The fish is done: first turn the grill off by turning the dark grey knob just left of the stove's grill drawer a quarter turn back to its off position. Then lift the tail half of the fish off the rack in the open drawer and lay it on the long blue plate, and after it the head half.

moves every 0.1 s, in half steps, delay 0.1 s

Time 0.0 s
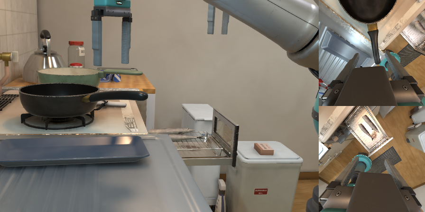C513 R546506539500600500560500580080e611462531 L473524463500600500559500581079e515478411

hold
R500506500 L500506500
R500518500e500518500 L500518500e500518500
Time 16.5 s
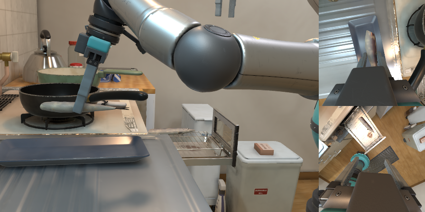C513 R552493547500600500560500580080e607465526 L460545424468595499491498600029e517512375

L480556465488494502500
L488548478492496501500
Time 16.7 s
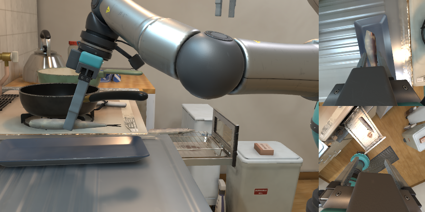C513 R552493547500600500560500580080e607465526 L458552419468594493487503599029e518514373

L495534491
L498522498
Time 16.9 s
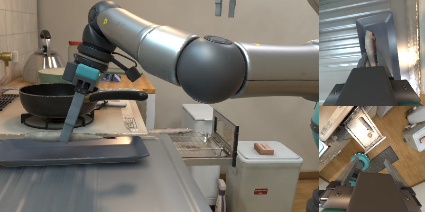C513 R552493547500600500560500580080e607465526 L457556417468594491486505599029e518516372

L500510500
hold
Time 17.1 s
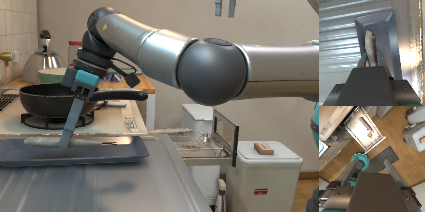C513 R552493547500600500560500580080e607465526 L456559417468594490486506599029e518516372

hold
L500502502
L500506500
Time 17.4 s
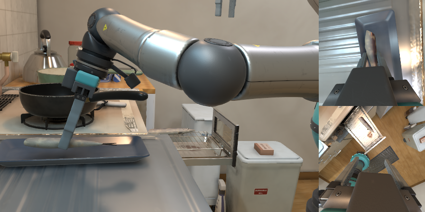C513 R552493547500600500560500580080e607465526 L456559417467594490486505599029e518516372

L502510500500498498500
L502510500
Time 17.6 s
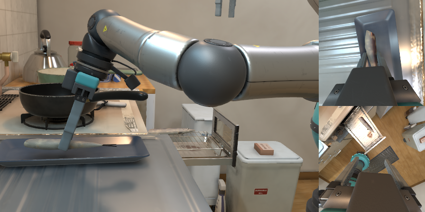C513 R552493547500600500560500580080e607465526 L456560417468594490486505599029e518517372

L500510500
L500510500
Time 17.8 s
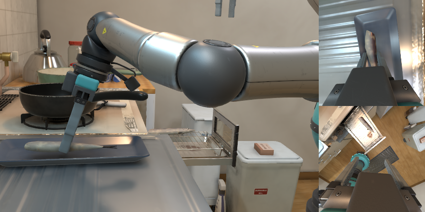C513 R552493547500600500560500580080e607465526 L456561417468594490485506599029e518517372

L500510500
L500508500
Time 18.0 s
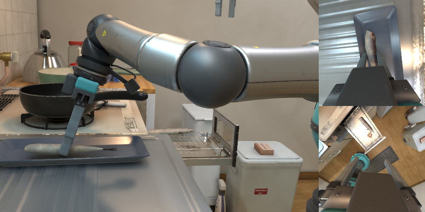C513 R552493547500600500560500580080e607465526 L457562417468594490485506599029e518517372

L500506500
L500506500
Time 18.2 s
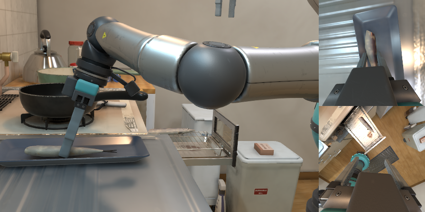C513 R552493547500600500560500580080e607465526 L456563417468594490485506599029e518517372

L500508500
L500508500
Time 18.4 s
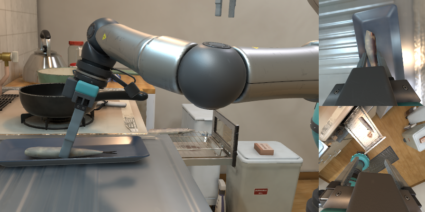C513 R552493547500600500560500580080e607465526 L456564417468594490485505599029e518518372

L500500500
hold
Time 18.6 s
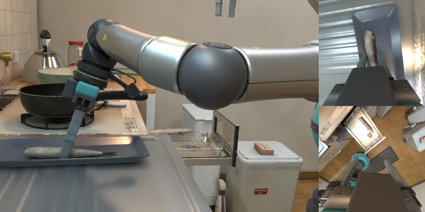C513 R552493547500600500560500580080e607465526 L456564417468594490485505599029e518518372

hold
hold
hold
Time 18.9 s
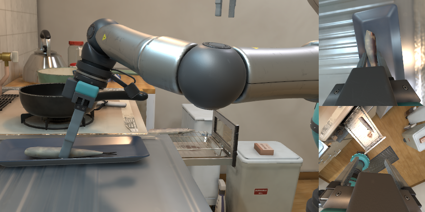C513 R552493547500600500560500580080e607465526 L456564417468594490485506599029e518518372

hold
L500498502
L500498502500500500508
L500498502
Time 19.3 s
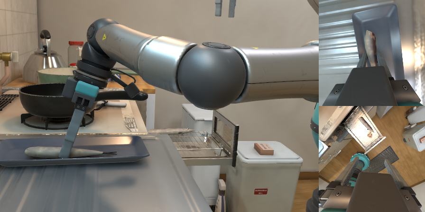C513 R552493547500600500560500580080e607465526 L456564417468594490485506599029e518518372

hold
hold
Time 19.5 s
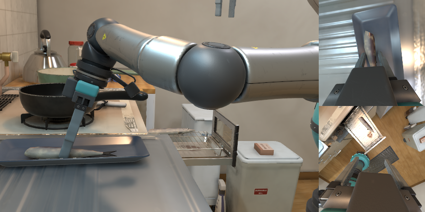C513 R552493547500600500560500580080e607465526 L456564417468594490485506599037e518518372

L500498500
L500492500
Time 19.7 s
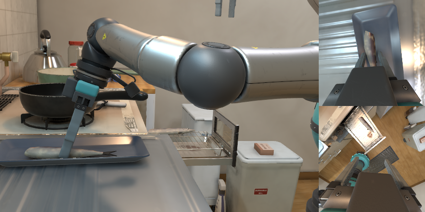C513 R552493547500600500560500580080e607465526 L456564417468594490485506599037e518518372

L500484502
L501468508
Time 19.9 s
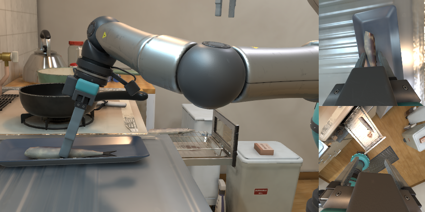C513 R552493547500600500560500580080e607465526 L457563417468594490485506599037e518517372

L504452516500502502500
L509442533502504502500
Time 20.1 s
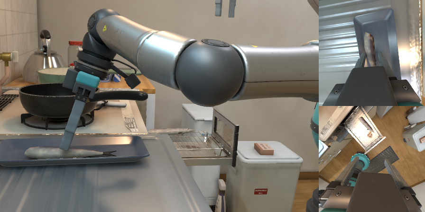C513 R552493547500600500560500580080e607465526 L457558418468594490486505599037e518517373

L514438552505506503500
L522440574505508503500
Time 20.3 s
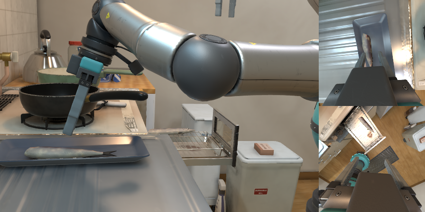C513 R552493547500600500560500580080e607465526 L458552423467594492487504599037e517515375

L526440587505508505500
L527442593505508505500
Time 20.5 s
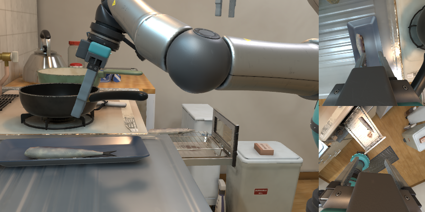C513 R552493547500600500560500580080e607465526 L461545432465594495491502600037e514514379

L529444597507510505503e480472564
L532450600507510505500e484470565
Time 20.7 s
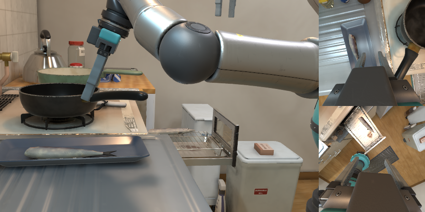C513 R552493547500600500560500580080e607465526 L464538442463593498494500600038e512511386

L532456602507510505505e488468567
L535466606507510505500e494460566
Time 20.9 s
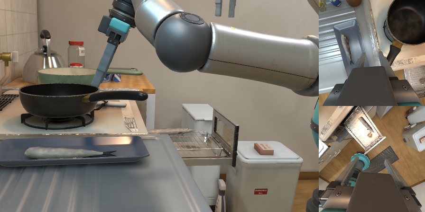C513 R552493547500600500560500580080e607465526 L467533453461592502498497600044e510508393

L537476608507510505506e498462567
L539490609505508505500e499478573
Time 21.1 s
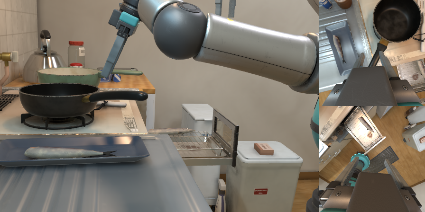C513 R552493547500600500560500580080e607465526 L471529465460591505502495600049e509504400

L539504607505508503506e500492579
L541516607507508503500e503498574
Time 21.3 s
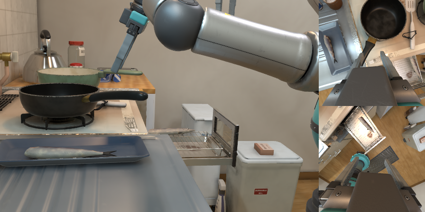C513 R552493547500600500560500580080e607465526 L474529474458591507504494600051e509501408

L543526605506508501506
L542538603506508501500
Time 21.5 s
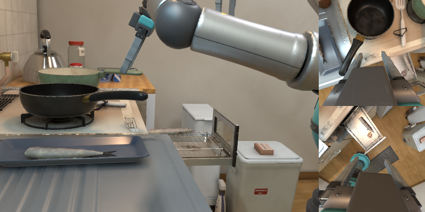C513 R552493547500600500560500580080e607465526 L480531489458590511508491599061e509500417

L544546598506506501504
L543552595504506501500
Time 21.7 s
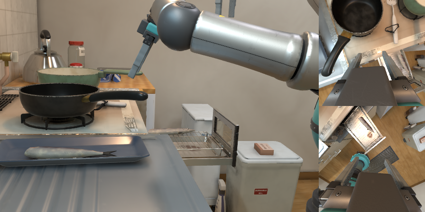C513 R552493547500600500560500580080e607465526 L483534498458590513510490599063e510502426

L543554593504506501500
L542560591506506501500e523524567
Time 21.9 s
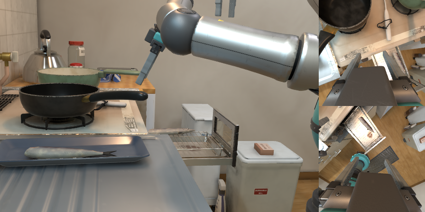C513 R552493547500600500560500580080e607465526 L489541511458589516513488599067e512504434

L544562588506504501500e528522564
L544564586506504501500
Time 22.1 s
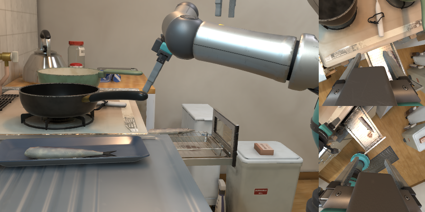C513 R552493547500600500560500580080e607465526 L494548521458589519514486598067e515507442

L543566584504504501500
L541566583504504501500
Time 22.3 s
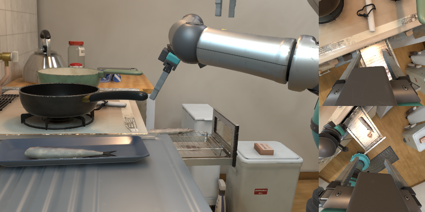C513 R552493547500600500560500580080e607465526 L499555530458588520516485598067e518510449

L543566582506504501500
L540560577506504501500
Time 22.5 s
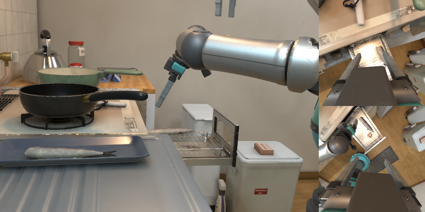C513 R552493547500600500560500580080e607465526 L502561537458588522517484597067e524514457

L535554569506504501500
L529544558504504501500
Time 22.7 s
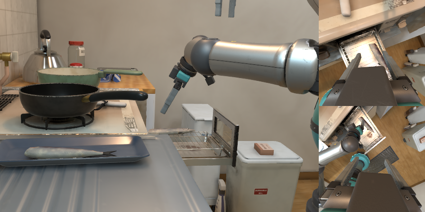C513 R552493547500600500560500580080e607465526 L507568546458588524518482597067e530518464

L523534547504504501500
L517524532
